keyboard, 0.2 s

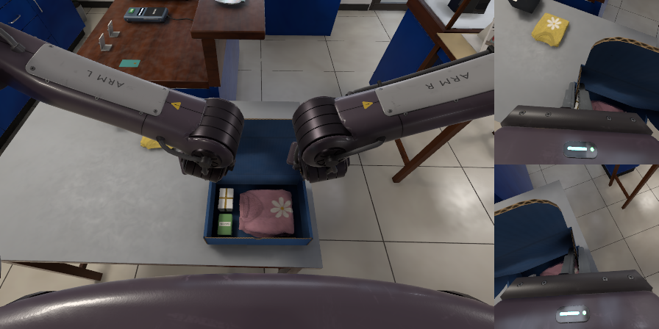R 161 484 324, 19 81 55, 95 0 -32, 7. L -99 485 330, -16 81 56, 96 0 27, 7. Base. Head 0 57. Camera 715, 0 84 54, 100 0 0

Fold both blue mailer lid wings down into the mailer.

L> r1
